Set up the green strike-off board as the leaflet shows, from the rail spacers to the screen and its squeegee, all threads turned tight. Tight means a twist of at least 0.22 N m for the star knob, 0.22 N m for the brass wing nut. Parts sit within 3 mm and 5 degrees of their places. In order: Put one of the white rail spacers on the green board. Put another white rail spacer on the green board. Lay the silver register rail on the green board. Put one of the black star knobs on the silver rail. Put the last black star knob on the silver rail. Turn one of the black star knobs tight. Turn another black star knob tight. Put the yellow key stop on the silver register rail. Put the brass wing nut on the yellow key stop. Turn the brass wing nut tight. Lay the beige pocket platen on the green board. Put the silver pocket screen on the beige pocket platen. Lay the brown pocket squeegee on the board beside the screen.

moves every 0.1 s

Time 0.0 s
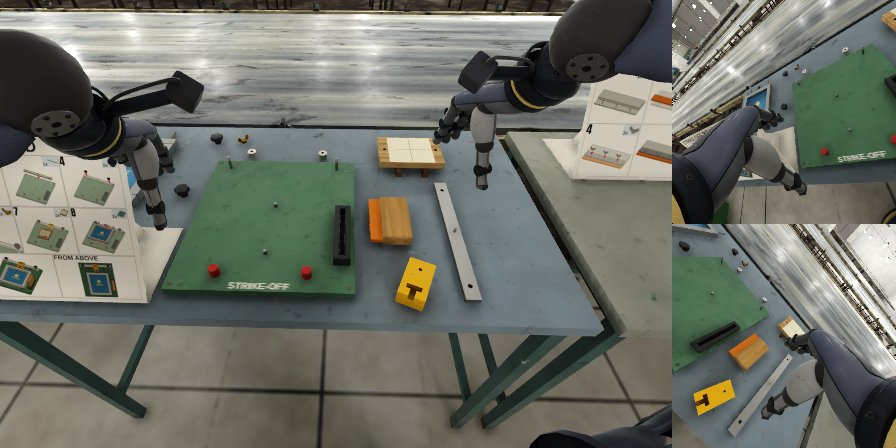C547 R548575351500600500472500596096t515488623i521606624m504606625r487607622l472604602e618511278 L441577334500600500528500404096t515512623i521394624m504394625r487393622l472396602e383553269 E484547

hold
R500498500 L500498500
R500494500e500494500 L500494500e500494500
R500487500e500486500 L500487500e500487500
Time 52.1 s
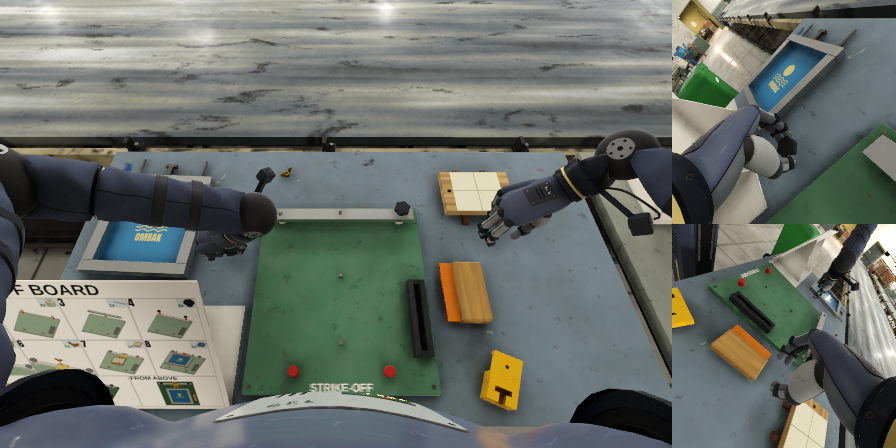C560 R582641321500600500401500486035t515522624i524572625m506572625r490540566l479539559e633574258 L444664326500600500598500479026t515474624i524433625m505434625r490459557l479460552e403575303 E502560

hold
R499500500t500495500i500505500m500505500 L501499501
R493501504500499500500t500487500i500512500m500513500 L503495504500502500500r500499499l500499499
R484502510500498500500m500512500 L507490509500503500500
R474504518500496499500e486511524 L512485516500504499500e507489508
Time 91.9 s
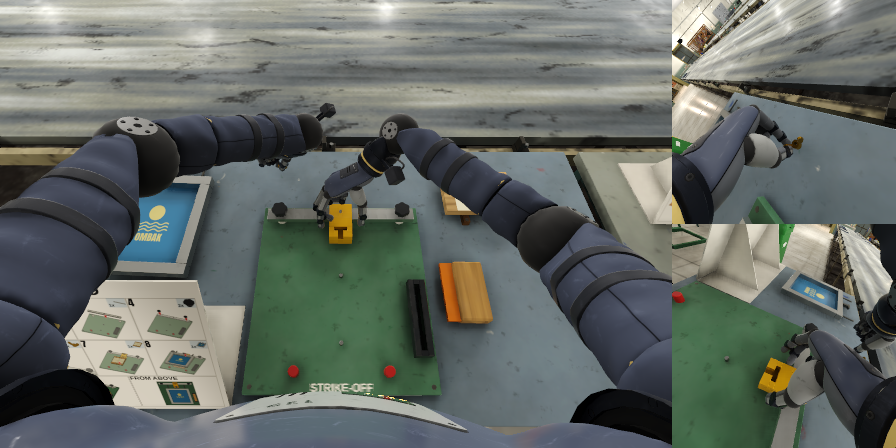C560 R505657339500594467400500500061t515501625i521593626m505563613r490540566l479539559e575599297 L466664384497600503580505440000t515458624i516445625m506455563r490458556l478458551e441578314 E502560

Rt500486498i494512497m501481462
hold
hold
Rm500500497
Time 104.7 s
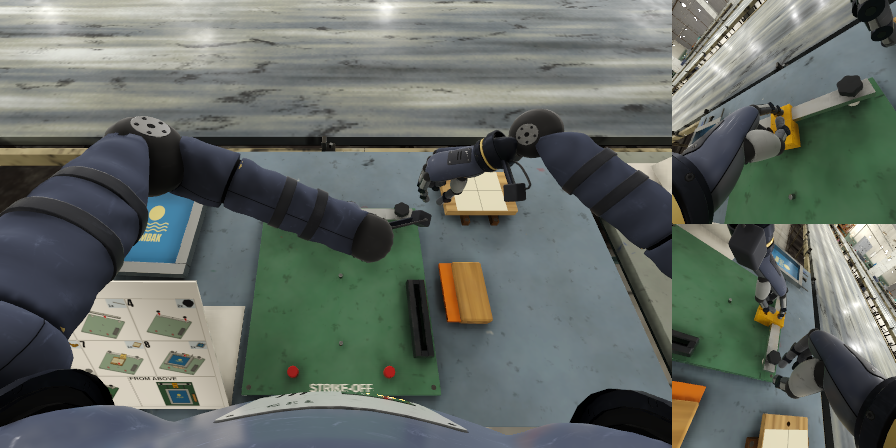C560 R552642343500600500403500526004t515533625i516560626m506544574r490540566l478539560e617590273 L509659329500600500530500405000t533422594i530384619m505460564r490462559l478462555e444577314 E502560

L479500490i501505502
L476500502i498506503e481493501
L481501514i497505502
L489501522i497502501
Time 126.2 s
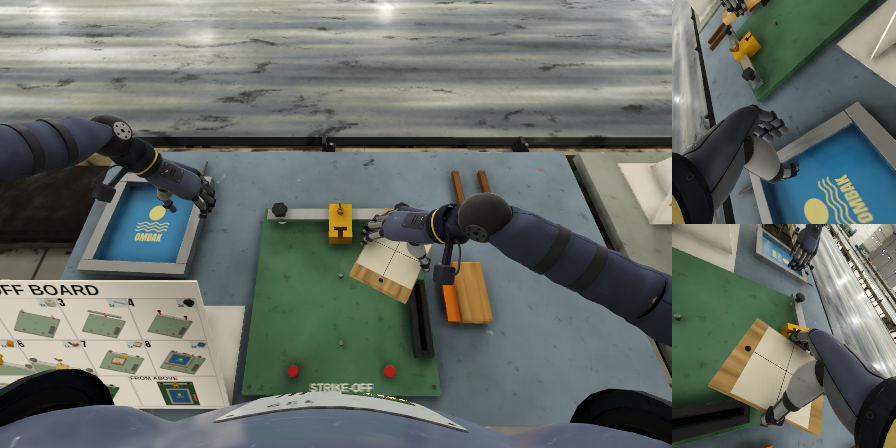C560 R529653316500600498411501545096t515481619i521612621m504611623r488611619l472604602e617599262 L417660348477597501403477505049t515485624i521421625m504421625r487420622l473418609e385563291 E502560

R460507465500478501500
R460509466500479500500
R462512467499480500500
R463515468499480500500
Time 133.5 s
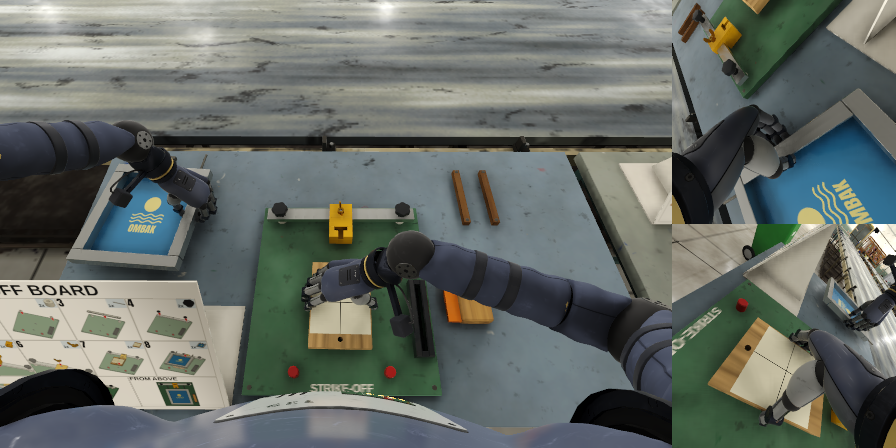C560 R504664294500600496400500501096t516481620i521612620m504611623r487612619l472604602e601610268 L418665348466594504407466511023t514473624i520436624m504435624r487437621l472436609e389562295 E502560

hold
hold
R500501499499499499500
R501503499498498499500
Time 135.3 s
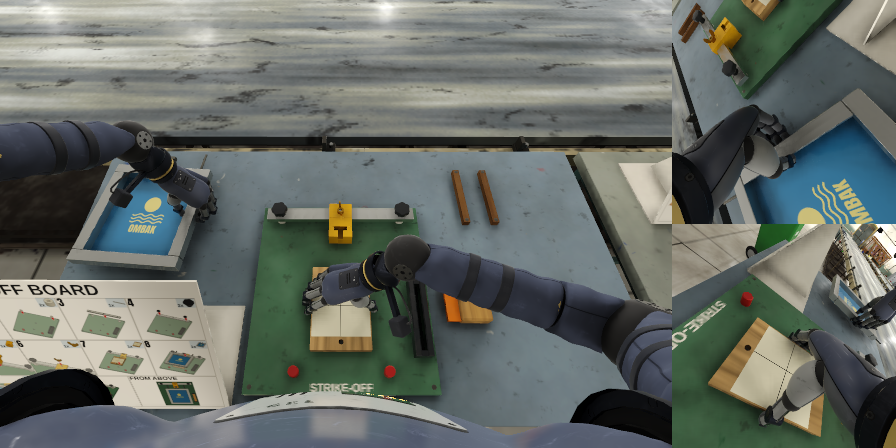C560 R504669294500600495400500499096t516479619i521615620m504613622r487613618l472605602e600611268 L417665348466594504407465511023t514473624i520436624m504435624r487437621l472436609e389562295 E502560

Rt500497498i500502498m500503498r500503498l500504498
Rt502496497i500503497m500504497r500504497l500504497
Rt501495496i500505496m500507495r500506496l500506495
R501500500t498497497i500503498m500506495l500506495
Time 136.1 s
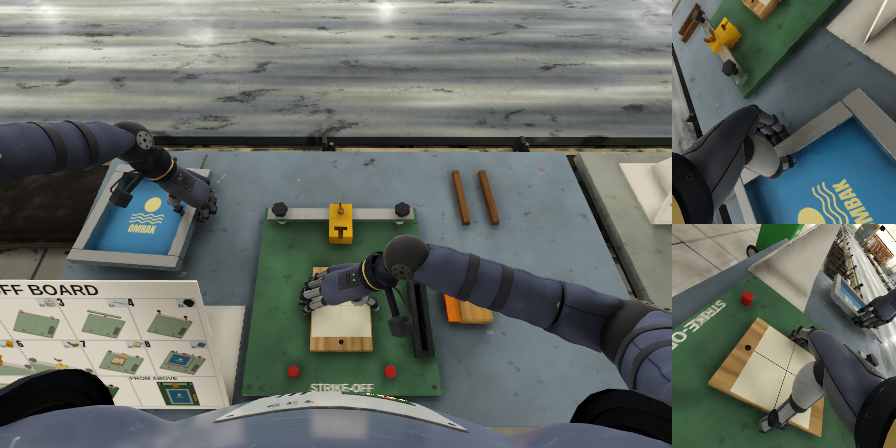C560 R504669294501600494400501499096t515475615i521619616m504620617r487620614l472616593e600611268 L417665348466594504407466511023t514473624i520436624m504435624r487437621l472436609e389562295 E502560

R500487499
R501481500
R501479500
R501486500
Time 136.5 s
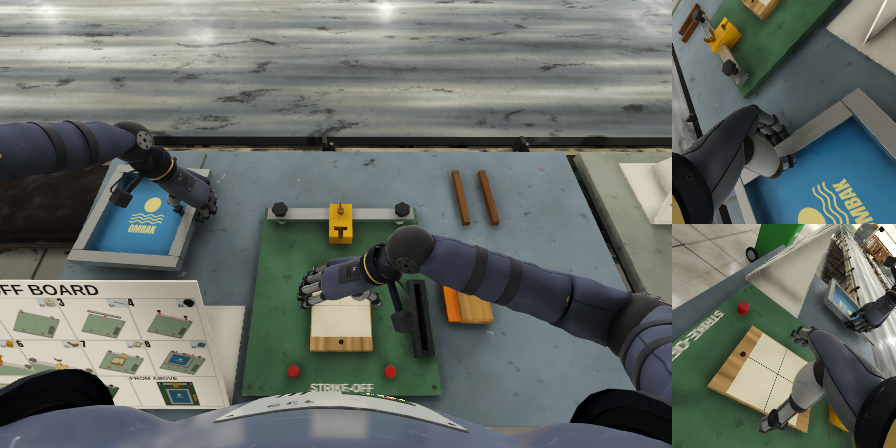C560 R504661294501600495400501499096t515475615i521619616m504620617r487620614l472616593e601609270 L417665348466594504407466511023t515473624i520436624m504435624r487437621l472436609e389562295 E502560

R501495499
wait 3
Rt500501501i500498502m500499501r500498500
Rt503505504i501494505m501496503r500476505l501492506
Rt502509506i502487508m502492506r501438493l503461514
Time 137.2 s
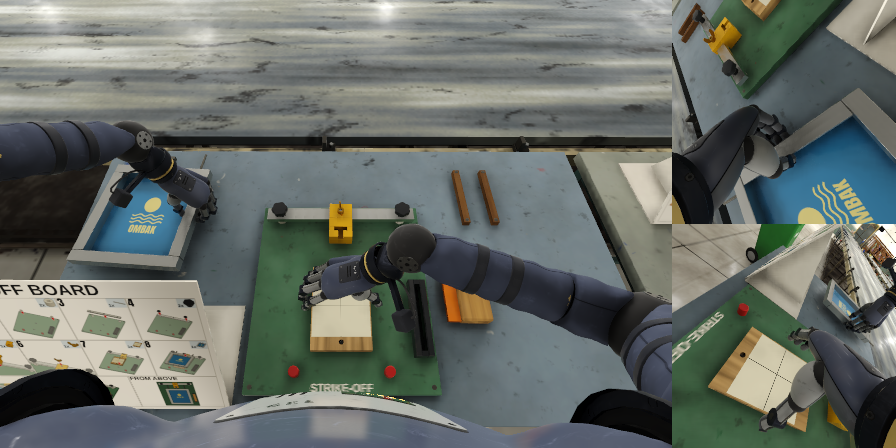C560 R504661294501600494400501499096t516477617i522616619m505617619r487606617l472612597e601609270 L417665348466594504407466511023t515473624i520436624m504435624r487437621l472436609e389562295 E502560

Rt499512507i502487507m502489507r502427466l506430496
Rt499509504i502492503m501490505r502447450l506433465
Rt499505502i501497501r502479460l505461456
Rl502492469
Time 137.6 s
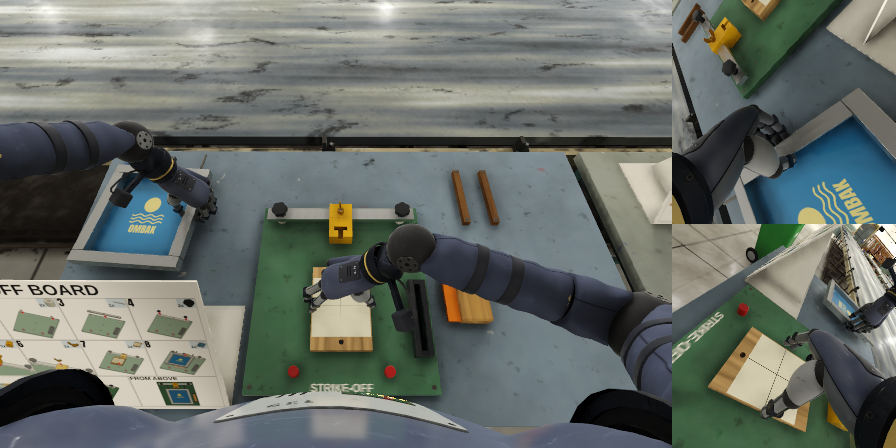C560 R504661294501600494400501499096t516488623i524606624m506606625r490540570l478538567e601609270 L417665348466594504407466511023t515473624i520436624m504435624r487437621l472436609e389562295 E502560

Rr501500495l500500489
Rr500500498l500501497
Rl500500498
Rr500500499
hold
Lt500470488i501513497
hold
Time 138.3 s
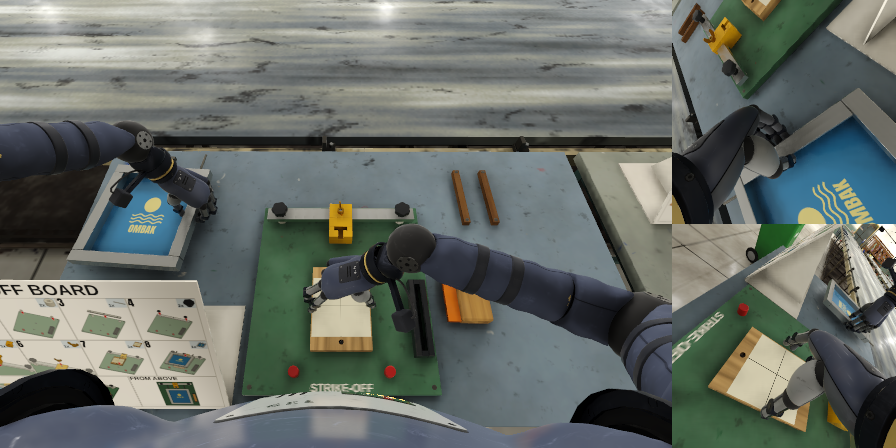C560 R504661294501600494400501499096t516488623i524606624m506606625r490540566l478539560e601609270 L417665348466594504407466511023t515473624i520435624m504435624r487437621l472436609e389562295 E502560

hold
hold
R509499502 L504492498500504502500
R519499504501500500500 L509484496500508502500
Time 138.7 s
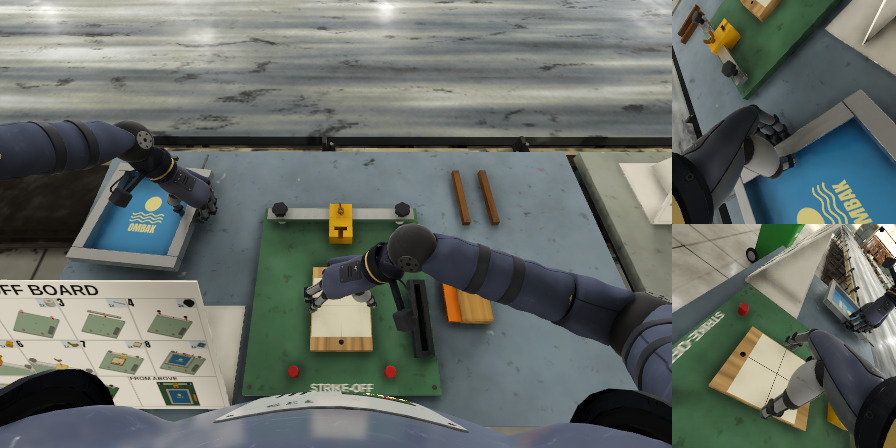C560 R506661294501600494400501499096t516488623i524606624m506606625r490540566l478539560e603608270 L418664347466594504407466513023t515473624i522436625m504435624r487436621l472436609e389561295 E502560

R532498507 L517473494500512502500
R542498509 L524465491500516503500e499478502
R545499510501500501500 L529462490501518503500e500478502
R544499510e516486492 L531464490500517502500e503479504
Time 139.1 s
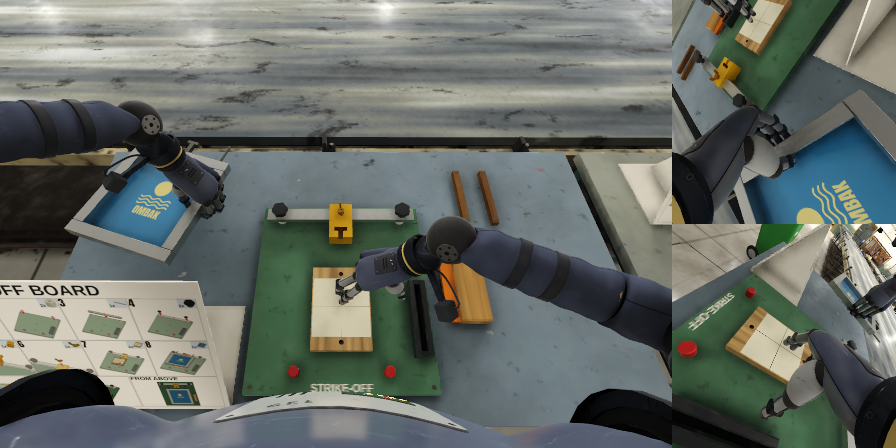C560 R522661298501600496400501499096t516488623i524606624m506606625r490540566l478539560e614601265 L427651344467594513413465533023t515473624i522436625m504435624r487436621l472436609e388554295 E502560

R544498510501501500500e526477488 L534469491500515502500e508482508
R546498510 L537473493500513502500e512484511
R548497511501500500500 L541479495500511501500e517488515
R547498510501500500500 L543487496500509502500e522493518
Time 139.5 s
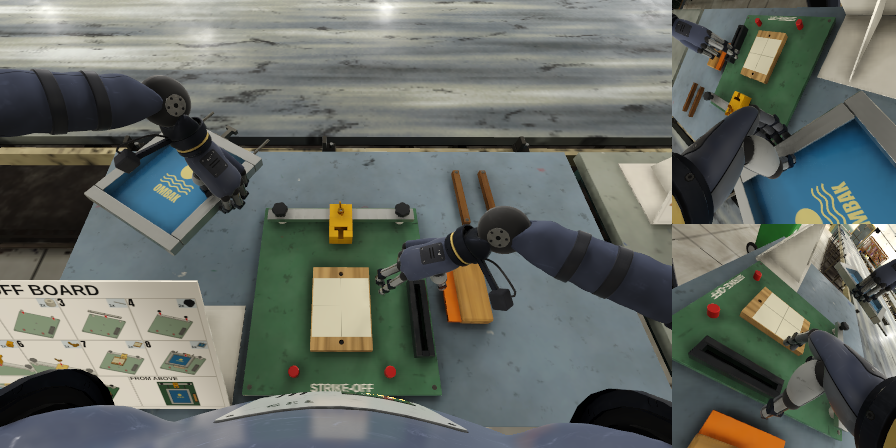C560 R542659303501600497400501500096t516488623i524606624m506606625r490540566l478539560e625590259 L444640342470594519421465551023t514473624i522436625m504435624r487436621l472436609e393548300 E502560

R545498510 L544494496501510502500e525495519
R543498510501501500500 L543498496501513501500e527499519
R543498510 L542495494501517501500e527497517
R541499509 L540491491502518501500e528494516
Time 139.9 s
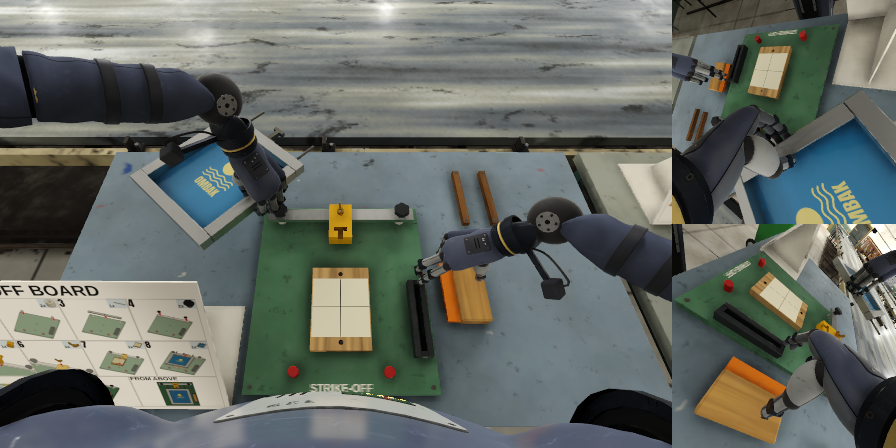C560 R562658308500600499400500501096t516488623i524606624m506606625r490540566l478539560e631582253 L463638340474594524433465566023t514473624i522436625m504435624r487436621l472436609e404548308 E502560

R530501506500500500500 L536490484502515501500e521492511
R517503503 L531491476502509501500e517491508
R508503501501500500500 L526495469501502501500t502470488m501508497e514492506
L524498466501496501500e512493505
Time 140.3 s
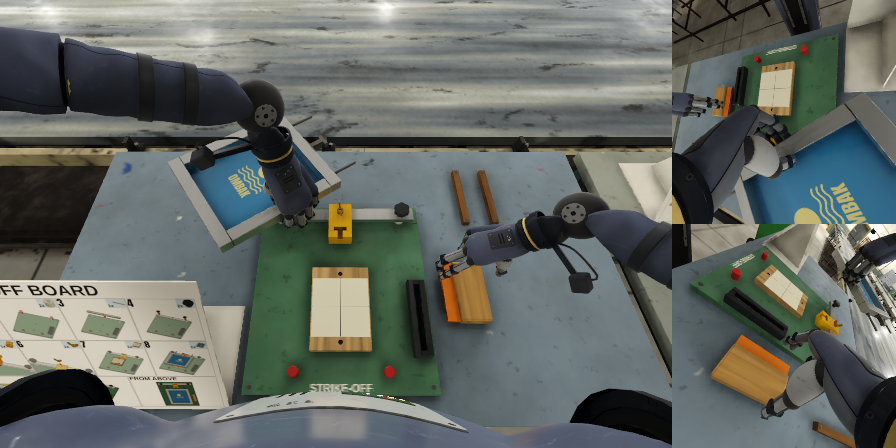C560 R570659310500600499400500501096t516488623i524606624m506606625r490540566l478539560e632580251 L476635332478593528444464575023t514473624i522436625m504435624r487435622l472436609e412545312 E502560

L527501466502491501500e515494506
L532504468502487501500e521496508
L537507470501485501500e529498510
L540509473501483501500e537498511
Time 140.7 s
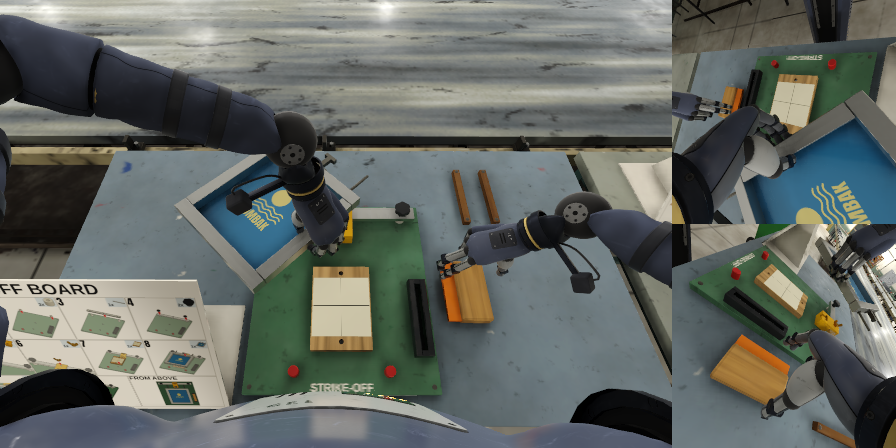C560 R571659310500600500400500501096t516488623i524606624m506606625r490540566l478539560e633580251 L491637316473593524431464563023t515473624i522436625m505435624r487436621l472436609e421544315 E502560

L541511476501482501500e538501510
L540513478501482501500e536511508
Re500499500 L540514479502481501500e529528505
L540515480502481501500e525542501
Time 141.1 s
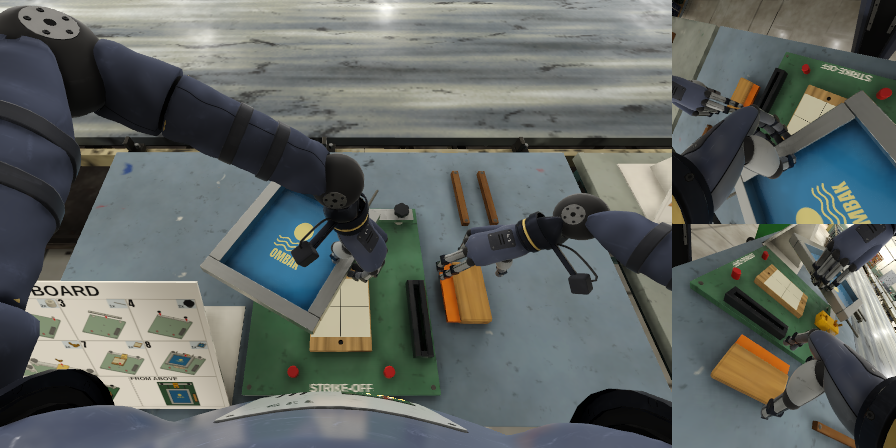C560 R571660310500600500400500501096t516488623i524606624m506606625r490540566l478539560e632580252 L508644306468593516417464542023t515473624i522436625m505435624r487436621l472436609e436552319 E502560

L539517482501481501500e528542498
L539518484501481501500t502469488i499513496m500507498e533530497
L537518485502482501500e535521496
L533517486502484502500e532520494
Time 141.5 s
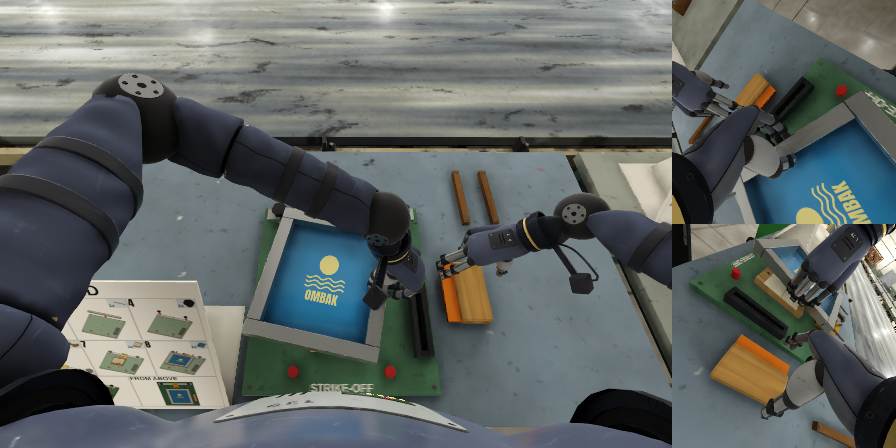C560 R571659310500600500400500501096t516488623i524606624m506606625r490540566l478539560e632580252 L525652298465593507408464516023t515473624i522436625m505435624r487436621l472436609e449567317 E502560

L521514490501490502500e521517494
L510509495500495501500
L502504499
hold
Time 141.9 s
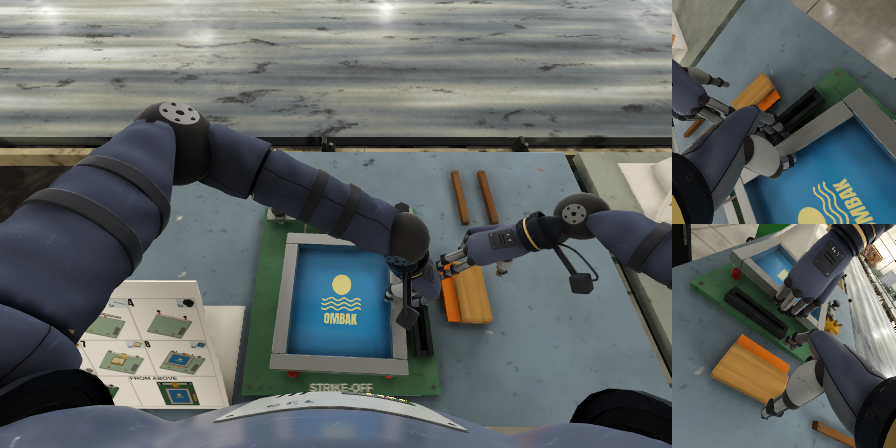C560 R571659310500600500400500501096t516488623i524606624m506606625r490540566l478539560e632580252 L532657296465593503407464506023t516473624i521435625m505435624r487436621l472436609e455573315 E502560

hold
hold
hold
hold
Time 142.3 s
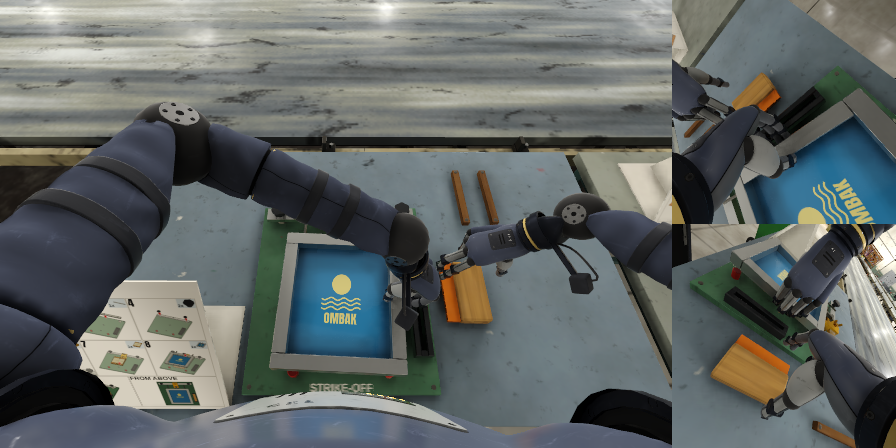C560 R571659310500600500400500501096t516488623i524606624m506606625r490540566l478539560e632580252 L531658296465594503407465507023t516473624i521435625m505435624r487436621l472436609e454573315 E502560

L500498499
L500498498500500503500
hold
L500498500500500502500
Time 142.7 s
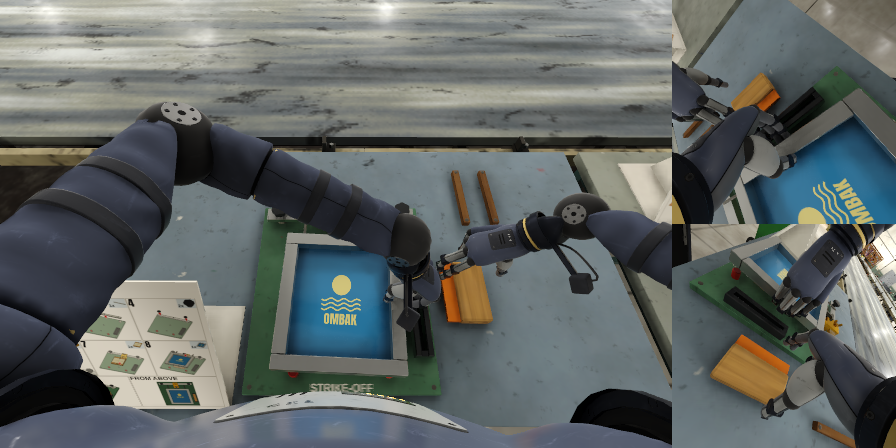C560 R571659310500600500400500501096t516488623i524606624m506606625r490540566l478539560e632580252 L532657295464593503407464507023t516473624i521435625m505435624r487436621l472436609e455573315 E502560

L500498500
hold
hold
hold
hold
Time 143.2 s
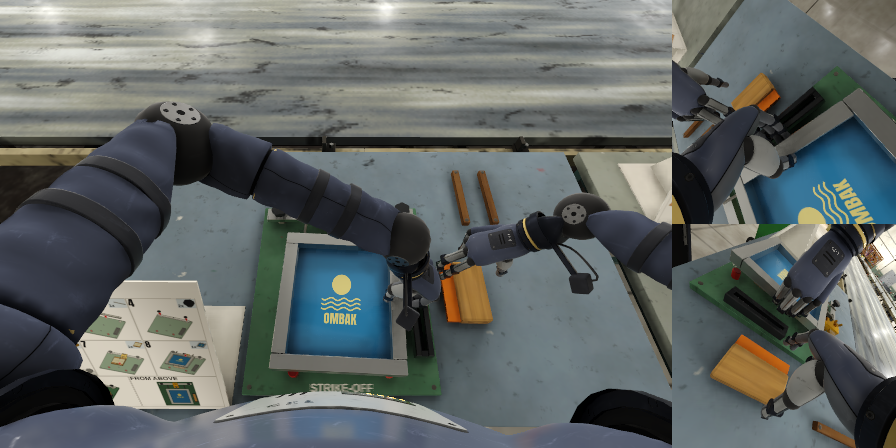C560 R571659310500600500400500501096t516488623i524606624m506606625r490540566l478539560e632580252 L532657295464593503407464507023t516473624i521435625m505435624r487436621l472436609e455573315 E502560

hold
hold
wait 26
Lt500470488i499514495
hold
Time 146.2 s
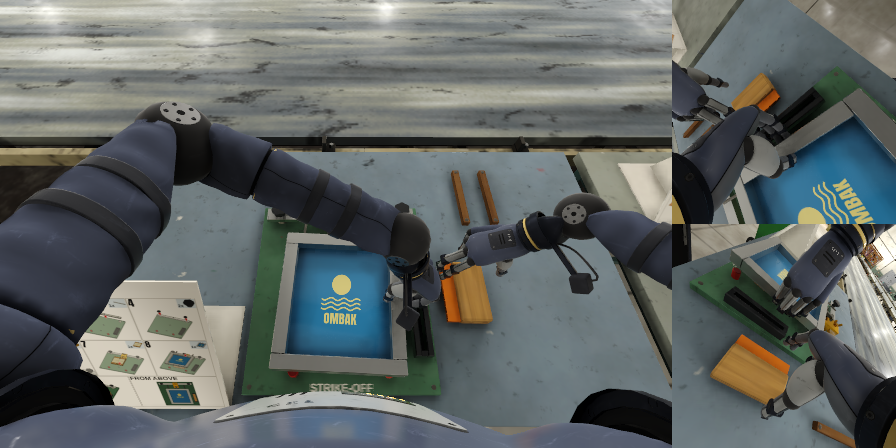C560 R571659310500600500400500501096t516488623i524606624m506606625r490540566l478539560e632580252 L532657295464593503407464507023t516473624i521435625m505435624r487436621l472436609e455573315 E502560

hold
hold
hold
L500499499501497501500
L500500499501495500500
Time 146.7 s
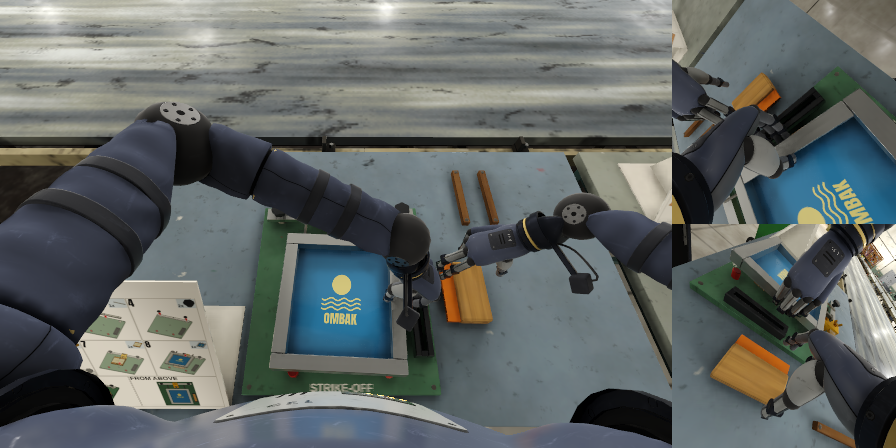C560 R571659310500600500400500501096t516488623i524606624m506606625r490540566l478539560e632580252 L532657295465593503407464505023t515473624i521436624m505435624r487436621l472436609e455573315 E502560

L500501499501496501500
L500502499
L500506499
L500509500
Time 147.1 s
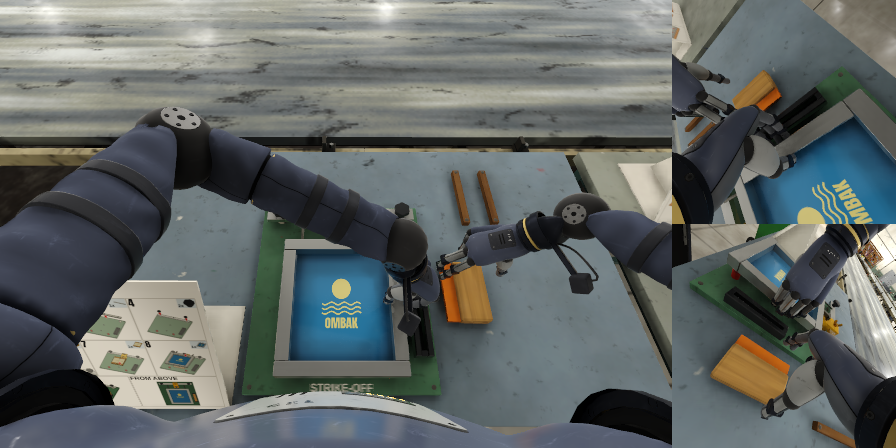C560 R571659310500600500400500501096t516488623i524606624m506606625r490540566l478539560e632580252 L532659295465594502406465501023t515473624i521436624m505435624r487436621l472436609e454575315 E502560

L500509500
L500508499
L499504499
hold
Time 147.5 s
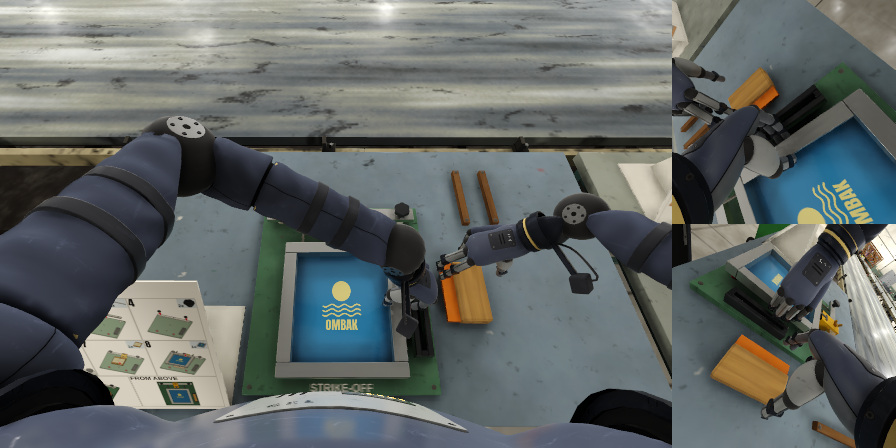C560 R571659310500600500400500501096t516488623i524606624m506606625r490540566l478539560e633580252 L532663295466594503406466501023t515473624i521436624m505435624r487437621l472436609e455577314 E502560

hold
hold
hold
hold
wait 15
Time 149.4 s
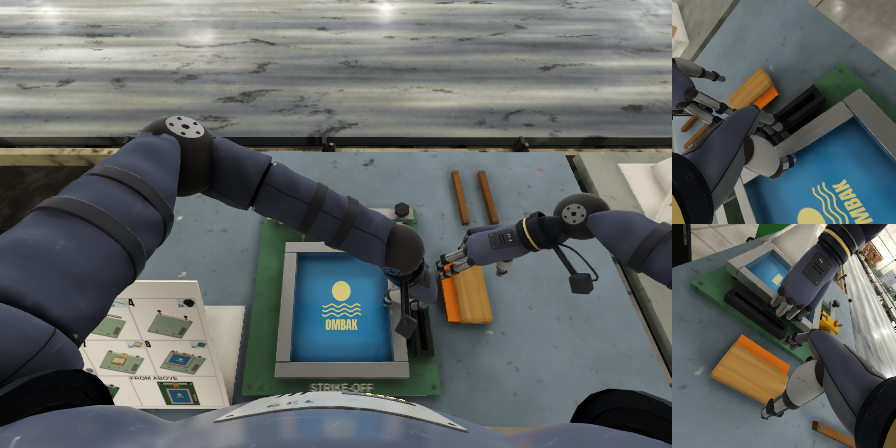C560 R571659310500600500400500501096t516488623i524606624m506606625r490540566l478539560e632580252 L532663295466594503406466501023t515473624i521436624m505435624r487437621l472436609e455577314 E502560

R499506499 L499503500500500501500t500478493i499509498m500505498r501502500
R499513499 Lt500493498i500503499m500501499r500501500
R499521499 Lt500501500i500499500m500499500r500499500l500499500
R500526500 Lt500502500i500498500m500497501r500498500l500497500
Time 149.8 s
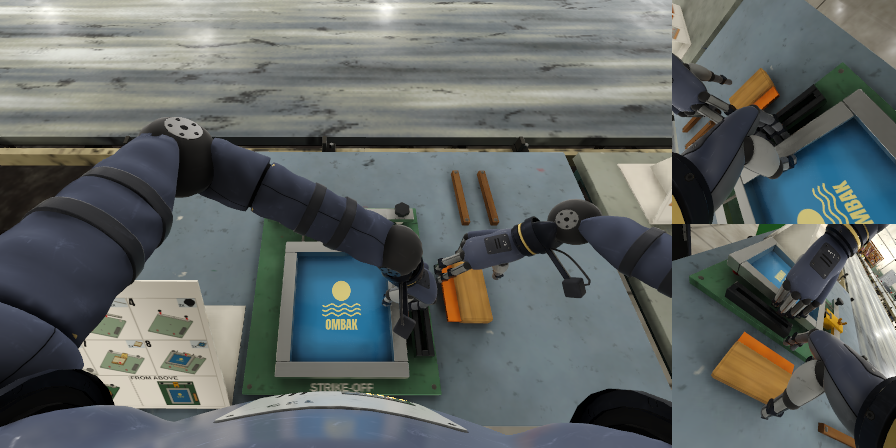C560 R571665310500600500400500501096t516488623i524606624m506606625r490540566l478539560e631583252 L532663295467594503406467501024t515475625i521435624m505436623r487436621l472436609e454577314 E502560

R500522500 L499502500t500503500i500496500m500495501r500496500l500496500
R500514500 Lm500494501r500496500l500496500
R500507500 Lt500502499m500493501
Li500501500m500493501
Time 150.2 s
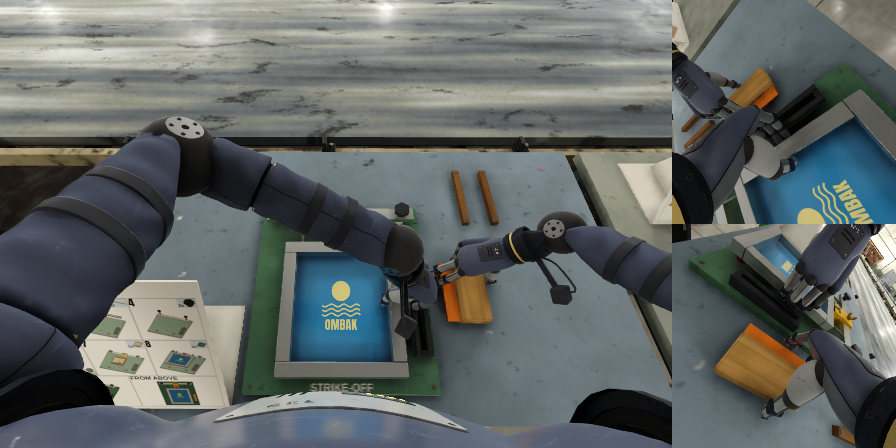C560 R570672310500600500400500501096t516488623i524606624m506606625r490540566l478539560e629587253 L532663295466594503406466501029t515477624i521432624m505435623r487432621l472431609e455577314 E502560

R500500500 Lt500501500m500492502
Rt499510501i500493501m500495500
Rt499516501i500485501m500487500 Lm501491502
Rt500509501i500486501m500487500 Lm501490502
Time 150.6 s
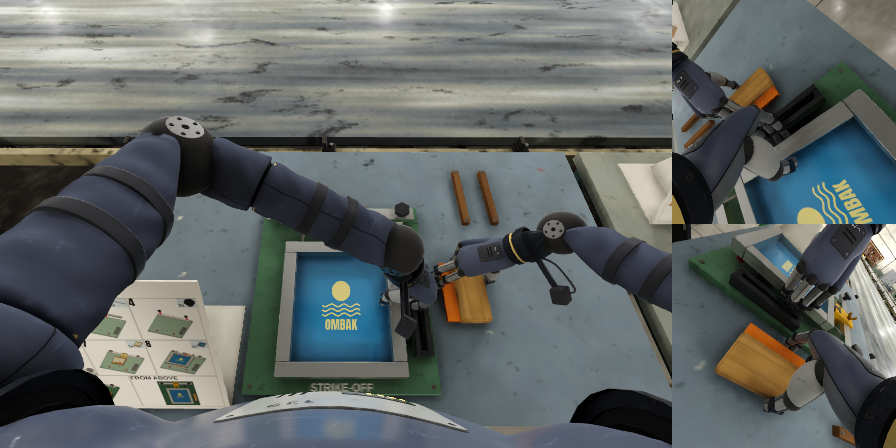C560 R570672310500600500400500501086t515497624i524598625m506599625r490540566l478539560e629587253 L532663295466594503406466501030t515478624i521433624m505434623r487432621l472431609e455577314 E502560

Ri500499500m500495500
Rt500514502i499494502m500496501r500500499l501500499 Lm500490503
Rt501529501i499488502m500491501r500500497l501500497 Lm500490503
Rt501539499i499481502m500485500 L500502499m500489503
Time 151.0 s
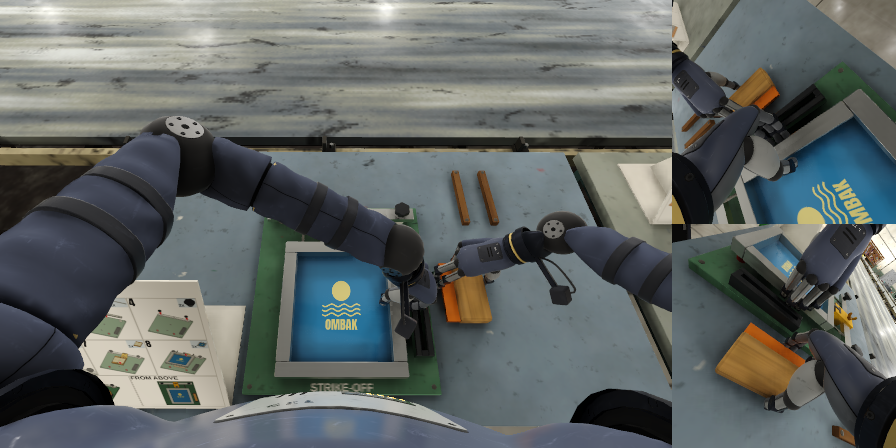C560 R570672310500600500400500501085t515499624i524598625m506599625r490540564l479539558e629587253 L532662295466594503406466501031t515478624i521433624m505432624r487432621l472431609e455577314 E502560

Rm500483499r500500497 L500497500i500501500
R500500500i499480501r500500497l501500497 L500490500
Rr500500497 L499481501m500494501
Rr500500497 L495476503m500505499
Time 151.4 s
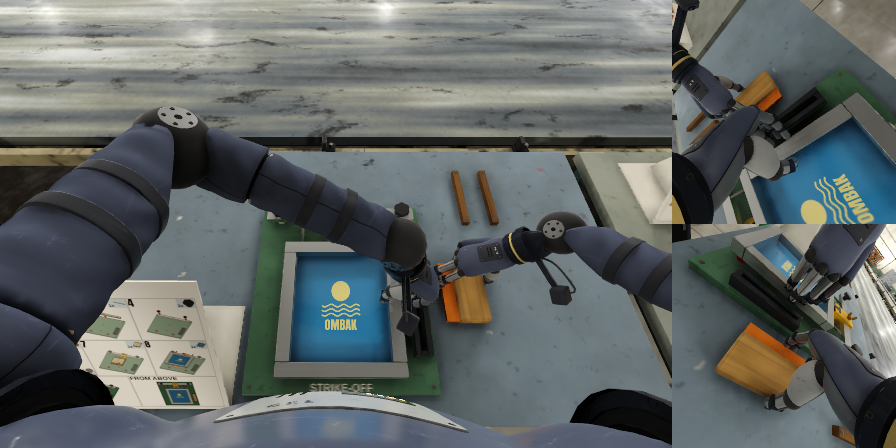C560 R570672310500600500400500501084t515499625i524598625m506598625r490540561l479539555e629586253 L531658295465594503406465501036t515478624i521433624m505422626r487432621l472431609e454574315 E502560

Rt502536498r500500497l500500498 L484479510500500499500m500509499
L472485516499500498500t500501500i500499501m499508499r500497500l500495500
L462490522t500499500i500497501m499503500e460485503
Rr499501498l500501498 L457492525499500499500i500497501e456482501
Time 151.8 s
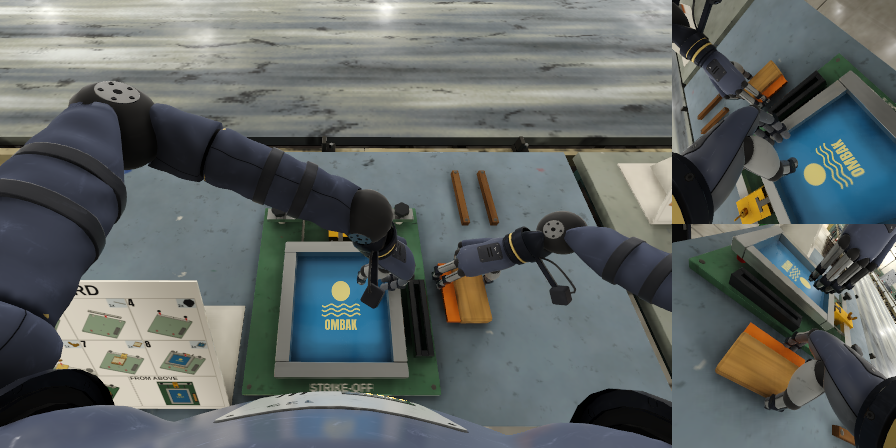C560 R570672310500600500400500501084t515499625i524598625m506598625r491539559l479539553e629587253 L518650303467594502406467502033t515478624i521432625m504430625r487429621l472427609e440568317 E502560

L455493526l500499500
L455494526i500498500m500499500
L456494526
Rt503536498i498480502r500502499l500501499 L456494526500500500500
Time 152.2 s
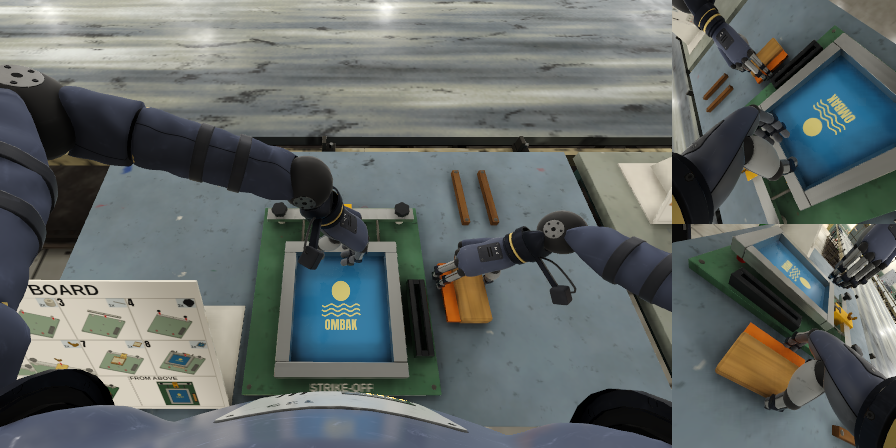C560 R570672310500600500400500501084t515499625i524598625m506598625r490540557l479540552e629586253 L498647315468595502405468502034t515478624i521429625m504429625r487429621l472427609e421561315 E502560

R500498500 L456493526500500499500e462486487
R500494500 L455493526499500498500
R500488500 L455492527499500496500
R500483500 L454493526500500494500
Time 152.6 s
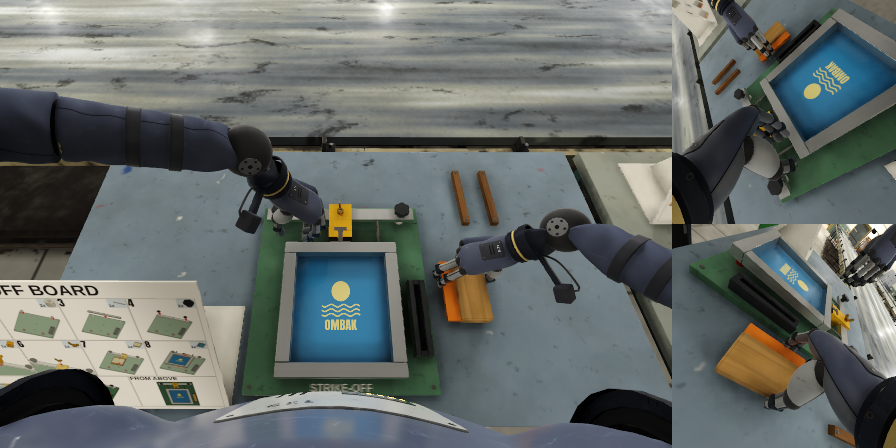C560 R570669309500600500400500501084t515499625i524598625m506598625r490542556l478541551e630585252 L478644327473596501404473502034t515478624i521429625m504429625r487429621l472427609e403557307 E502560

R500484500 L454492526500501492500
R499488500 L454492526499501491500
R500494500 L454492527499500490500
R500498500 L454492527500500489500e477504477
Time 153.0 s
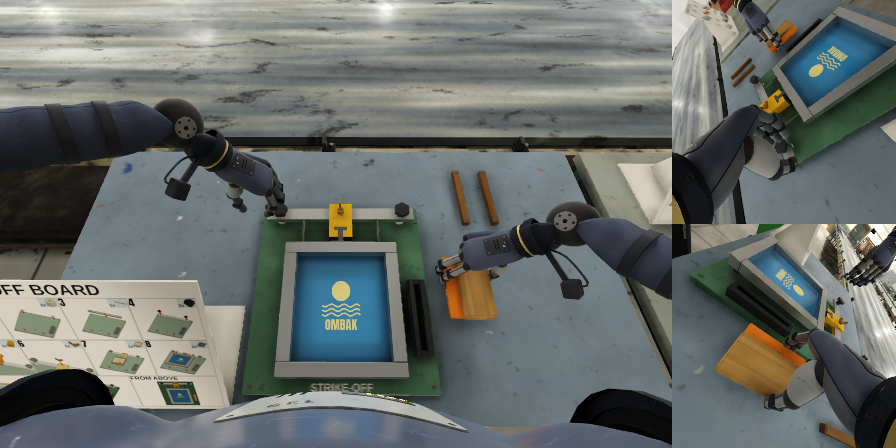C560 R570664310500600500400500501084t515499625i524598625m506598625r490542556l478541551e631583252 L459641338488599500401488502034t515478624i521429625m504429625r487429621l472427609e388559295 E502560

L454492526500501490500
L455492526500501492500
L459496524499500494500
L465500520499500496500
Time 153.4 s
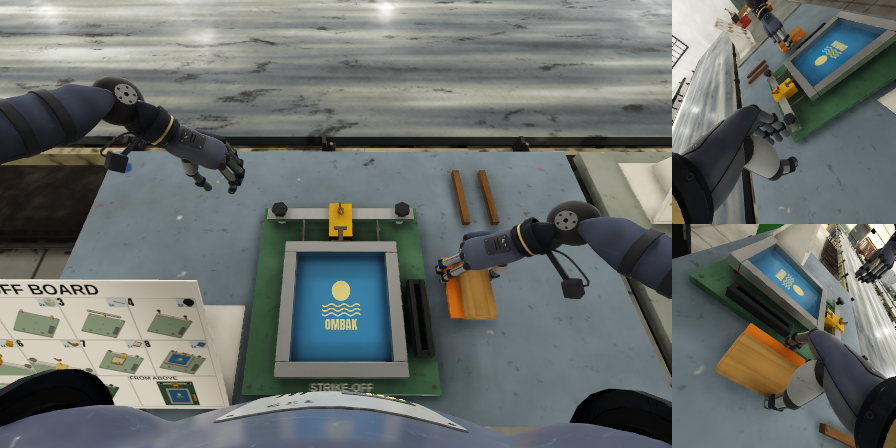C560 R570664310500600500400500501084t515499625i524598625m506598625r490542556l478541551e631583252 L440638349500600499400500503034t515478624i521429625m504429625r487429621l472427609e383561289 E502560

Rt501535498i499479502r500501500l500501500 L480502511
L494501504
hold
hold
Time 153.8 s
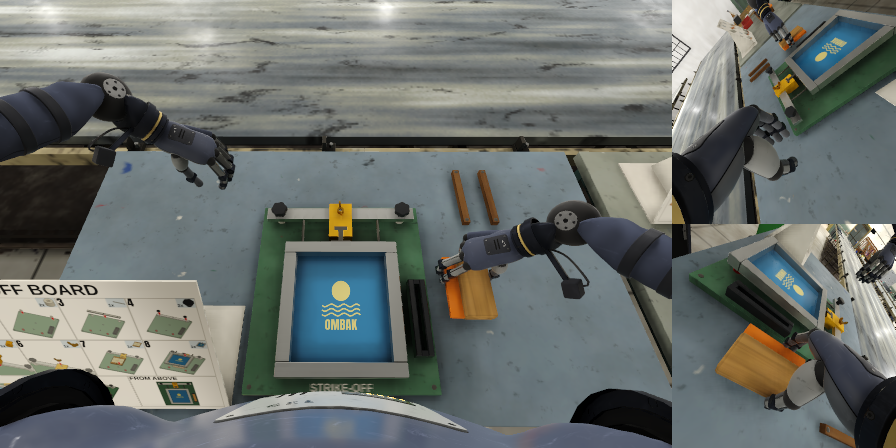C560 R570664310500600500400500501084t515499625i524598625m506598625r490543556l478542551e631583252 L437638351500600499400500503034t515478624i521429625m504429625r487429621l472427609e383562289 E502560

hold
hold
hold
L500501500
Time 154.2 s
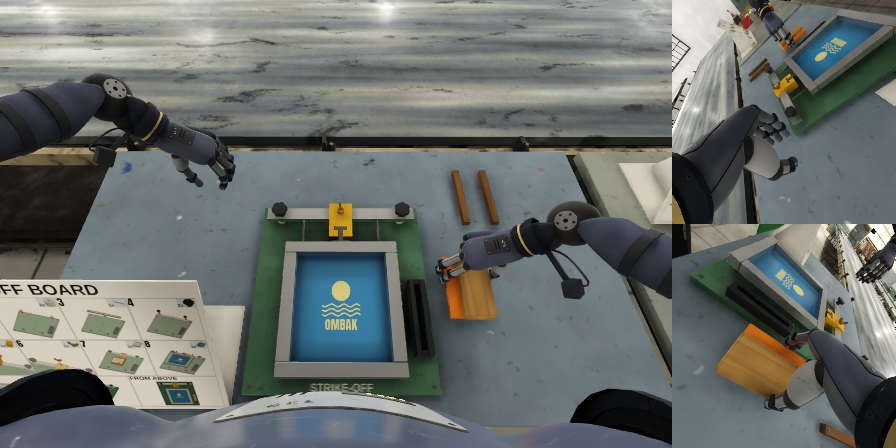C560 R570664310500600500400500501084t515499625i524598625m506598625r490543556l478542551e631583252 L437638351500600499400500503034t515478624i521429625m504429625r487429621l472427609e383562289 E502560

hold
hold
hold
R497495500500497499500 L503498499500497501500t500508500i500491500m500491500r500491500l500492500
R492490501500493498500 L508496499500493503500t500510500i500490500m500489500r500489500l501492500
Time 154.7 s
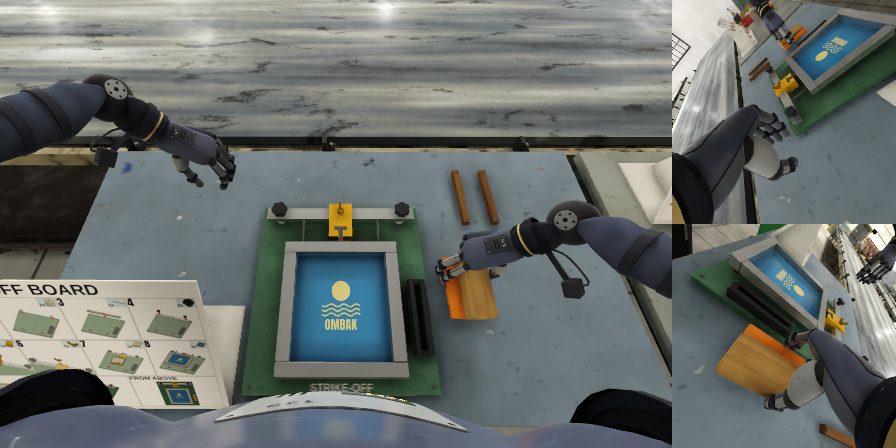C560 R570663310500600500400500499084t515499625i524598625m506598625r490543556l478542551e631583252 L437638351500600499400500501036t515479624i521428625m504428625r487427622l472425609e383562289 E502560

R483484503500486495500 L515495498500487506500i500491500m500491500r500491500l501492500e498486500
R474480503500479493500 L522495496499480509500l500496500
R469478505501475492500 L526495496498477510500
R468479505502473492500 L527496496497476510500
